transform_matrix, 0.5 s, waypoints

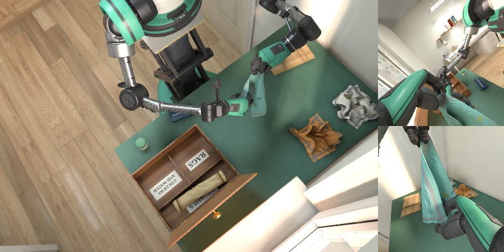R 457 35 987, -45 54 -72, 76 65 1, 14, tips 15 32 124, 23 61 125, 6 61 125, -10 41 66, -21 39 59. L 472 80 1170, -6 -42 -91, 15 89 -42, 0, tips 16 -45 121, 23 -54 124, 5 -54 124, -10 -43 56, -22 -42 51. Base. Camera 867 -359 2203, -34 11 -93, 58 80 -12
right matrix: -0.469 0.763 -0.445 0.457 0.540 0.647 0.539 0.035 0.699 0.012 -0.715 0.987; gripper: 0.014; thumb: 0.015 0.032 0.124; index: 0.023 0.061 0.125; middle: 0.006 0.061 0.125; ring: -0.010 0.041 0.066; little: -0.021 0.039 0.059
left matrix: -0.986 0.155 -0.061 0.472 0.166 0.894 -0.416 0.080 -0.009 -0.420 -0.907 1.170; gripper: 0.000; thumb: 0.016 -0.045 0.121; index: 0.023 -0.054 0.124; middle: 0.005 -0.054 0.124; ring: -0.010 -0.043 0.056; little: -0.022 -0.042 0.051
base: 0.000 0.000 0.000

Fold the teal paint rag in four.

right matrix: -0.470 0.763 -0.445 0.460 0.539 0.647 0.539 0.033 0.699 0.013 -0.715 0.986; gripper: 0.006; thumb: 0.015 0.037 0.124; index: 0.023 0.058 0.125; middle: 0.006 0.057 0.125
left thumb: 0.016 -0.049 0.119; index: 0.023 -0.051 0.123; middle: 0.006 -0.051 0.122; ring: -0.011 -0.043 0.056; little: -0.021 -0.041 0.051
